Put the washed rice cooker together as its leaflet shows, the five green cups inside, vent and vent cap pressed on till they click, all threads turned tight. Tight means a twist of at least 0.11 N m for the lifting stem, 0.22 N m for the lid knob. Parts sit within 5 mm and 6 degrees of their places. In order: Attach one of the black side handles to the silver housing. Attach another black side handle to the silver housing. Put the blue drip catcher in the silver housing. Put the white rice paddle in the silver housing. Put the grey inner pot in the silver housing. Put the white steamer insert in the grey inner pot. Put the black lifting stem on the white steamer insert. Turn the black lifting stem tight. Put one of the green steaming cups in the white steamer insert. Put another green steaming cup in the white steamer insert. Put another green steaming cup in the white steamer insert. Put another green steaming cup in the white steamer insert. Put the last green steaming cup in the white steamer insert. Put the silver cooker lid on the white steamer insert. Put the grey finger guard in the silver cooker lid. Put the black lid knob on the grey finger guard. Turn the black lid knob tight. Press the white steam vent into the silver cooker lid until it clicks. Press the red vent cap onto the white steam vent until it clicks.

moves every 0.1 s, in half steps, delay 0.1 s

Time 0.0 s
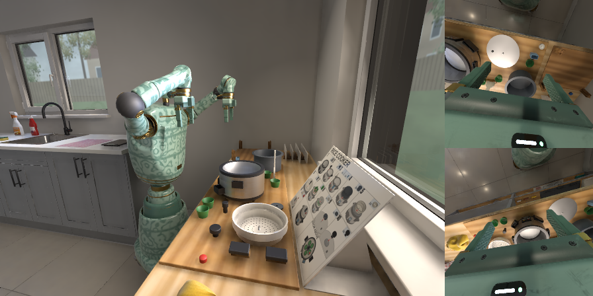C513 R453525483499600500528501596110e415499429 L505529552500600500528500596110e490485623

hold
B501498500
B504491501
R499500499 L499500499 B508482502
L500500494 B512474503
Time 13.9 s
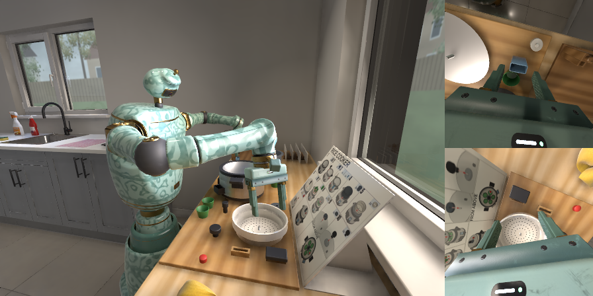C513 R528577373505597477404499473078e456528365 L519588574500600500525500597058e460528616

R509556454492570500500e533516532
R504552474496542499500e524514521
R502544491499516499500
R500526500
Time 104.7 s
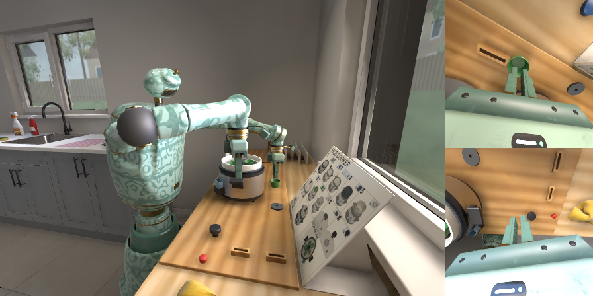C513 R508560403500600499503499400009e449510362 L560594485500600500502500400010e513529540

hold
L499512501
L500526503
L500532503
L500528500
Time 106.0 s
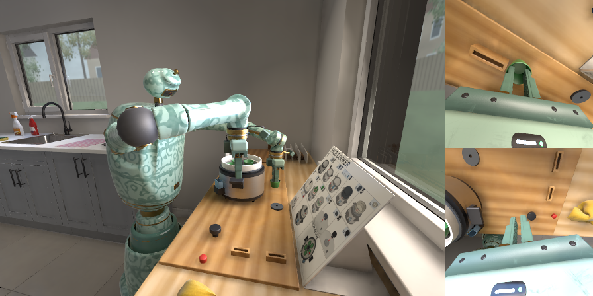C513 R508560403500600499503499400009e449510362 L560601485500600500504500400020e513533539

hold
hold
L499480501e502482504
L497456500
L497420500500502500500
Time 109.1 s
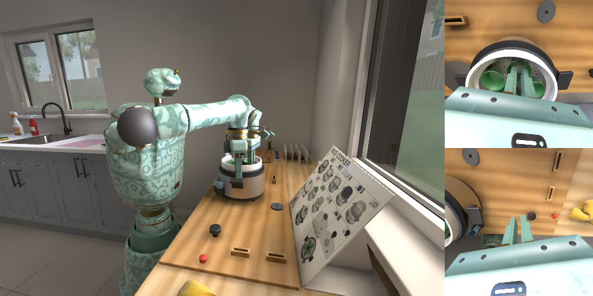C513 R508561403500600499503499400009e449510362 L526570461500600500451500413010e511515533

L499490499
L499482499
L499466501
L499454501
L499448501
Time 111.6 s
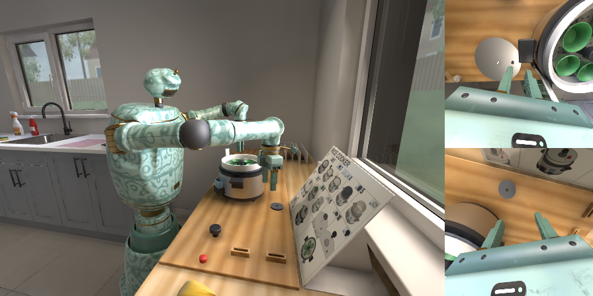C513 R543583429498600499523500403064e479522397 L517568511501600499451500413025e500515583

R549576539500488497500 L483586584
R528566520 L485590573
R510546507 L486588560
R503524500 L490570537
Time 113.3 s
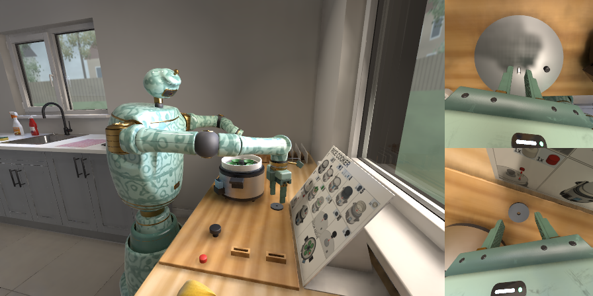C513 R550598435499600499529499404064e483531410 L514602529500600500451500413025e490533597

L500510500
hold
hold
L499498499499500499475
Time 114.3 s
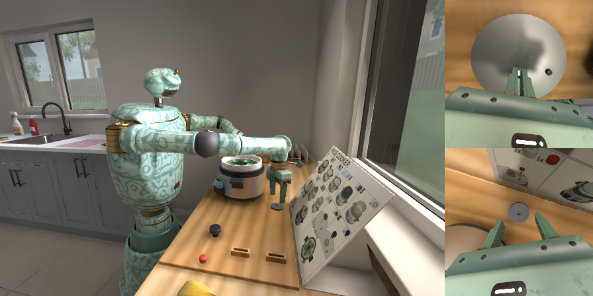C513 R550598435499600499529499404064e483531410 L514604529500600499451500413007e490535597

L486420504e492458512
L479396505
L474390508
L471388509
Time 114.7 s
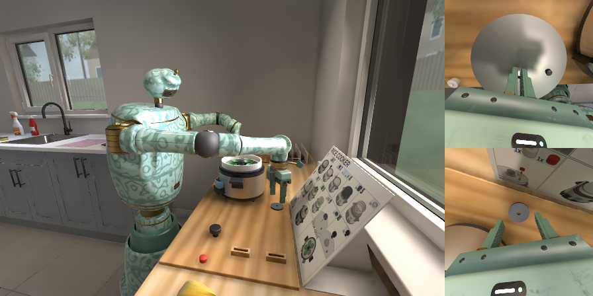C513 R550598435499600499529499404064e483531410 L511587530501600499451500413007e488528600

L471388509
L472388504
L476396497501498501500
L483410480
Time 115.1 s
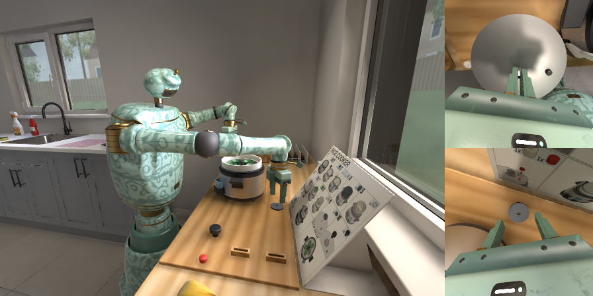C513 R550598435499600499529499404064e483531410 L505564532501600499452500412007e484518602

L491428459
L504450433e541446443
L514466413
L521478400
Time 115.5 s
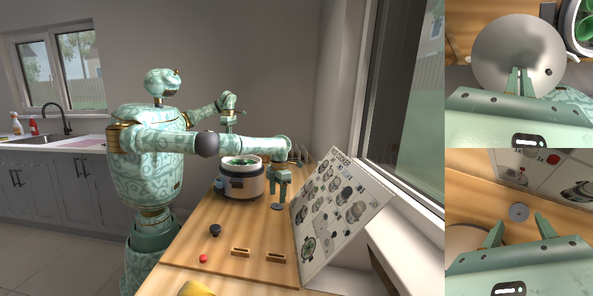C513 R550598435499600499529499404064e483531410 L505551521500600500452500412007e490508594

L523486391499500499500
L524490387
L524490387
L524490387
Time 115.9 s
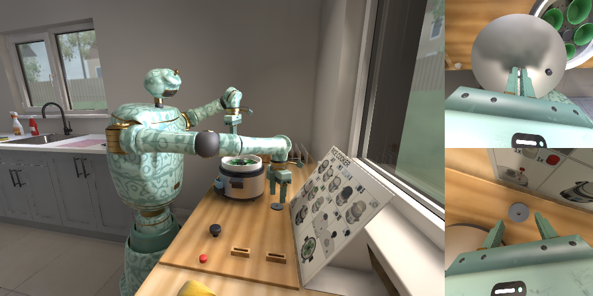C513 R550598435499600499529499404064e483531410 L510548498500600501452501412007e502501573

L526492388
L525496395
L522506407
L514526437
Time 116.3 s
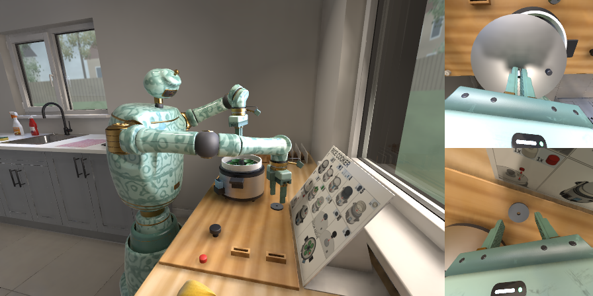C513 R550598435499600499529499404064e483531410 L515548472500600501452501412007e508500545

L507546466
L502544489499498499500
L499530499
L499514501
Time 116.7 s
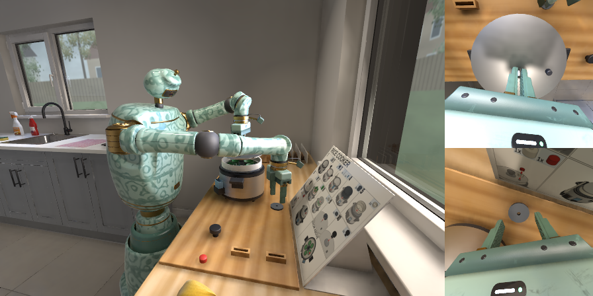C513 R550598435499600499529499404064e483532410 L516556468501600500453500412007e509504541

L499506501
hold
hold
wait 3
L500502500
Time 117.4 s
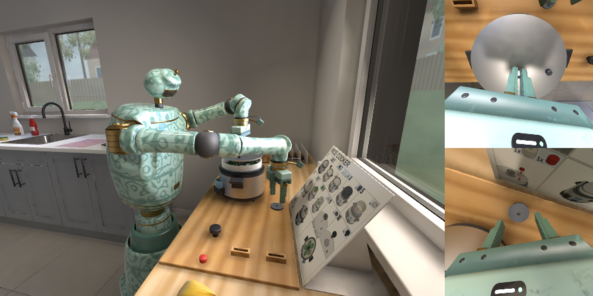C513 R550598435499600499529499404064e483531410 L516558468501600500453500412007e510506541

L500506500
L499510501
L499512501
L499516501
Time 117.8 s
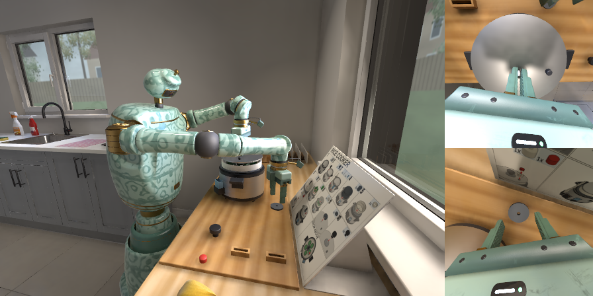C513 R550598435499600499529499404064e483531410 L516560468501600500453500412007e510507541

L497518500
L497510500
L497502500
hold
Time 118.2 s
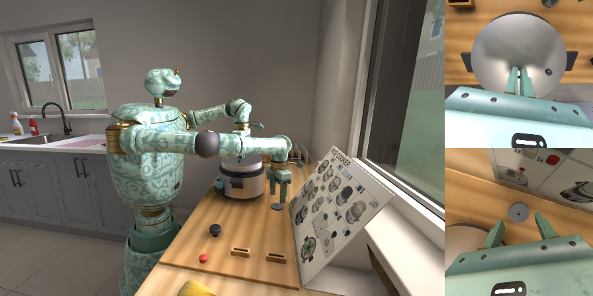C513 R550598435499600499529499404064e483531410 L516563468501600500453500412007e511509541

hold
L499500499499500501511
hold
L499500501
hold
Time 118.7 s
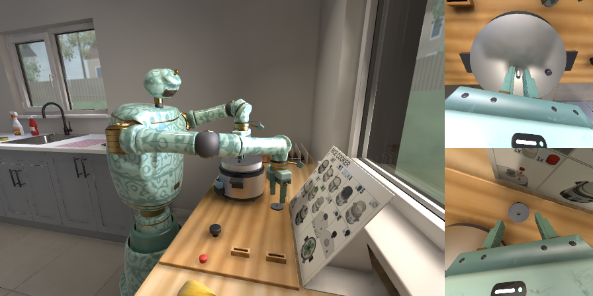C513 R550598435499600499529499404064e483531410 L516563468500600499453499412018e511510542

hold
hold
R497506500
R497518500
R500532500500498500500
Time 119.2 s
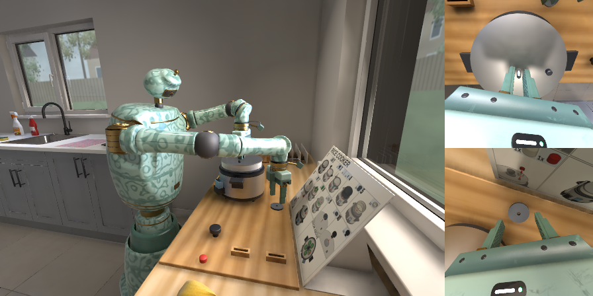C513 R550600435500600499529499404064e483533410 L516563468500600499453499412018e511510542

R500542500
R500536500
R499524501
R499510501
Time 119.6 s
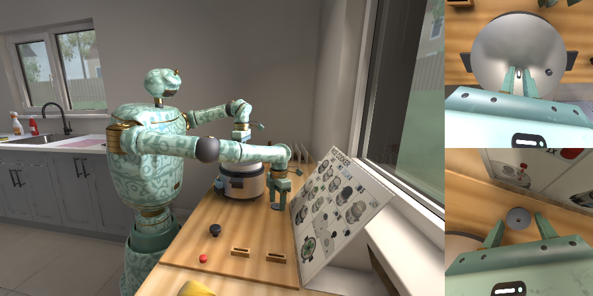C513 R550607435499600499530499404064e483536412 L516563468500600499453499412018e511510542

hold
hold
R499498499501500499474
hold
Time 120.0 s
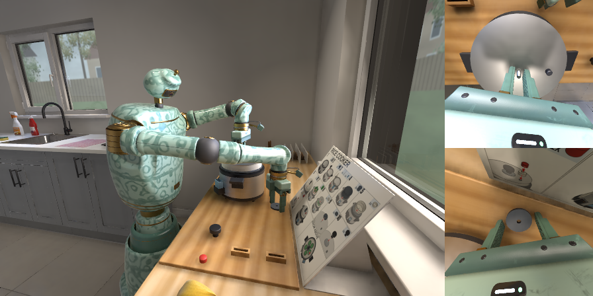C513 R550608435499600499530499404064e483537412 L516563468500600499453499412018e511510542

R500498500500500500500
hold
hold
hold
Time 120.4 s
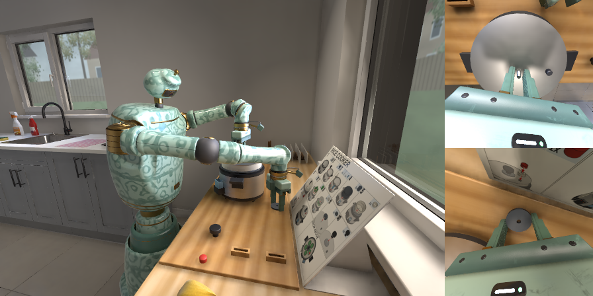C513 R550608435500600499530499404050e483537412 L516563468500600499453499412018e511510542

hold
R497482500 L500464500497500500500
R497462500 L500432506492498503500
R497430500 L502436531468488514500
R496404504 L507462561442478526482e491554653
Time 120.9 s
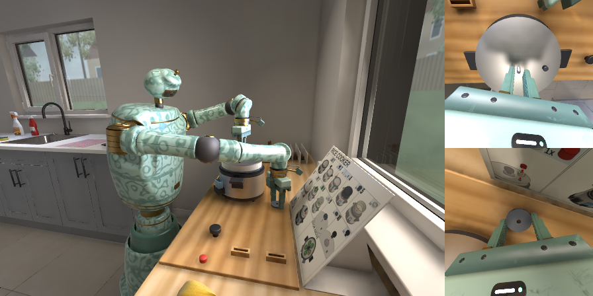C513 R550604435500600499530499404050e483535410 L517556468499600497454496411018e510506543

R491388513500496500500 L517494580426476530500e472596683
R481384521500492500500 L517514580426476528500
R471384523499490501500 L513526563437478521500
R466386529500488503500 L509530541453484514500
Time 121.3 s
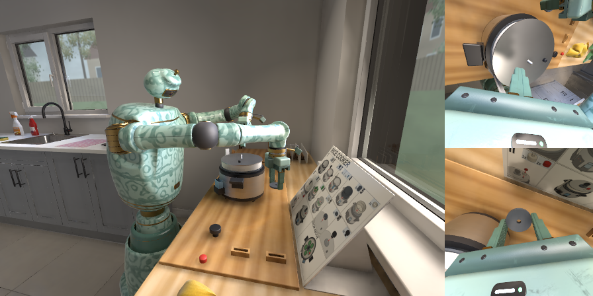C513 R548582437501600499532499405050e482522406 L520553483485585450474447419000e504523578

R462396536500488503500 L505522521475490507500
R457408542501488501500 L502508507492496503500
R446424551500488500500
R436442561500488500500e489466498
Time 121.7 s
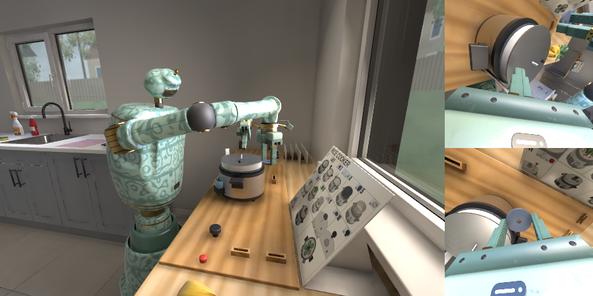C513 R540560444500600499540499408050e480508405 L521557488485570431484429431000e496533590

R427464574499486501500e494484503
R422480580500486503500e498488509
R423496576500488503500e502496513
R432506566501492501500
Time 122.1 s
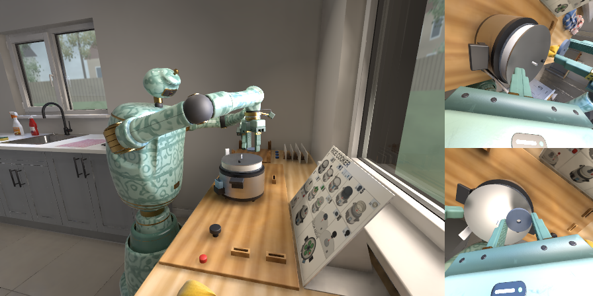C513 R526551459501600499549499413050e478502406 L521557488484570431484429431000e496533590

R457520542501494501500
R483528519
R496524504
hold
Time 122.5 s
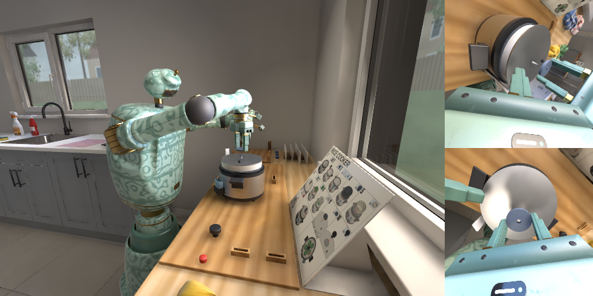C513 R517555469500600499553499415050e479504407 L521557488484571431484429431000e496534590

R499502499
hold
hold
hold
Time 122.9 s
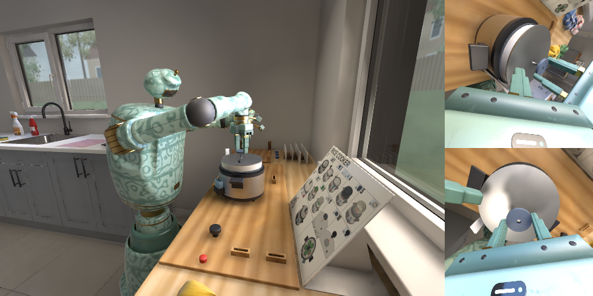C513 R517556468500600499553500415050e479505407 L521557488484571431484429431000e496534590

hold
R499506501
R501512501
R500514500
R497512500501500499500
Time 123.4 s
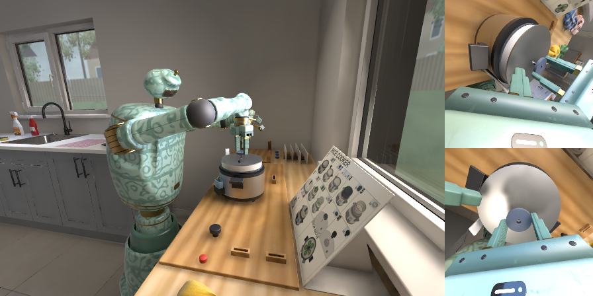C513 R517558469500600499553499415050e480506407 L521557488484571431484429431000e496534590

R497510500
R499508501
hold
hold
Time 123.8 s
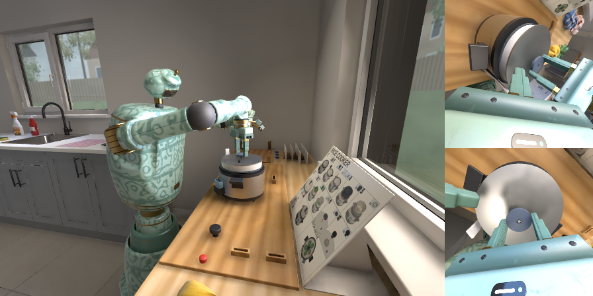C513 R517561469500600500553500415050e480508406 L521557488484571431484429431000e496534590

R499500499
hold
hold
R499510501
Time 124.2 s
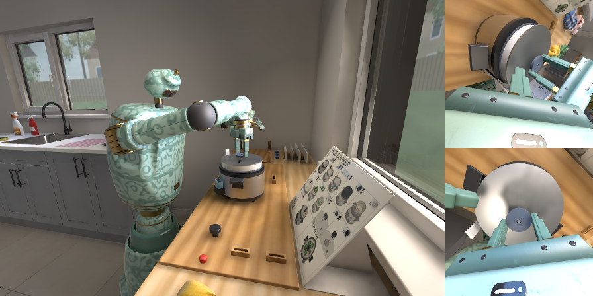C513 R517561469500600500553500415050e480508406 L521557488484571431484429431000e496534590

R499522501
R500518500
hold
hold
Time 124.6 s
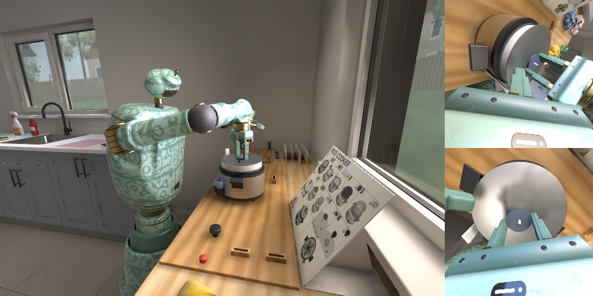C513 R517564469500600500553500415050e480510406 L521557488484571431484429431000e496534590

hold
R497498500499500499510
hold
R497498500500500500500
R500500500
